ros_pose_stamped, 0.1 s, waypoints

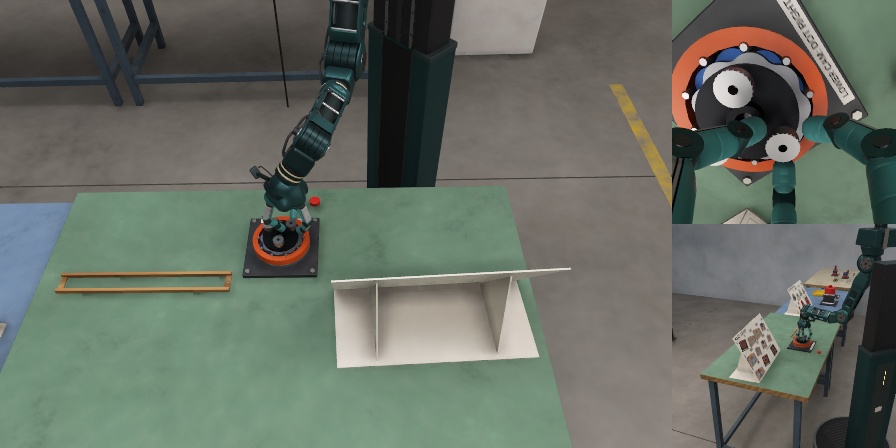R 454 178 877, -1 -1 -100, -95 31 1, 32, tips 0 -24 152, 21 12 152, -21 12 152. Base. Camera 882 886 1859, -40 -50 -77, -75 66 -4
pose: {position: {x: 0.4542, y: 0.1779, z: 0.8770}, orientation: {x: 0.587, y: -0.809, z: 0.000, w: 0.007}}
gripper: {position: 0.0318}
thumb: {thumb_x: 0.0000, thumb_y: -0.0240, thumb_z: 0.1523}
index: {index_x: 0.0213, index_y: 0.0123, index_z: 0.1524}
middle: {middle_x: -0.0208, middle_y: 0.0120, middle_z: 0.1524}
base: {forward: 0.0000, left: 0.0000, turn_left: 0.000}

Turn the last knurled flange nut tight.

pose: {position: {x: 0.4552, y: 0.1776, z: 0.8769}, orientation: {x: 0.784, y: -0.621, z: 0.001, w: 0.000}}
gripper: {position: 0.0330}
thumb: {thumb_x: 0.0000, thumb_y: -0.0238, thumb_z: 0.1523}
index: {index_x: 0.0213, index_y: 0.0120, index_z: 0.1519}
middle: {middle_x: -0.0210, middle_y: 0.0118, middle_z: 0.1525}
base: {forward: -0.0008, left: 0.0000, turn_left: 0.000}
